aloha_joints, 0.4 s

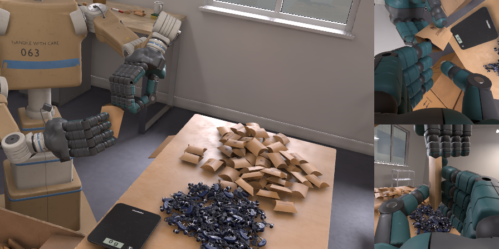R joints 59 6 30 119 -70 -21, 739 78 319, 22 94 27, 95 -26 14, 21, tips 0 -27 180, 43 19 183, 14 19 183, -14 19 183, -43 19 183. L joints 76 26 53 53 -100 -63, 766 146 410, 32 -51 -80, -4 84 -55, 16, tips 0 22 180, 43 -19 184, 14 -19 184, -14 -19 184, -43 -19 184. Torso joints 488. Camera 1932 -291 948, -79 44 -43, 43 90 12
[1.334, 0.448, 0.917, 0.918, -1.748, -1.104, 0.10, 0.000, 0.022, 0.180, 0.043, -0.019, 0.184, 0.014, -0.019, 0.184, -0.014, -0.019, 0.184, -0.043, -0.019, 0.184, 1.028, 0.102, 0.516, 2.085, -1.230, -0.359, 0.13, 0.000, -0.027, 0.180, 0.043, 0.019, 0.183, 0.014, 0.019, 0.183, -0.014, 0.019, 0.183, -0.043, 0.019, 0.183, 0.488]

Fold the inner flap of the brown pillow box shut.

[1.326, 0.439, 0.914, 0.911, -1.736, -1.110, 0.10, 0.000, 0.022, 0.180, 0.043, -0.018, 0.183, 0.014, -0.020, 0.183, -0.014, -0.020, 0.183, -0.043, -0.019, 0.183, 1.028, 0.102, 0.516, 2.085, -1.229, -0.359, 0.04, 0.000, -0.014, 0.176, 0.043, 0.013, 0.182, 0.014, 0.012, 0.182, -0.014, 0.012, 0.181, -0.043, 0.013, 0.182, 0.488]
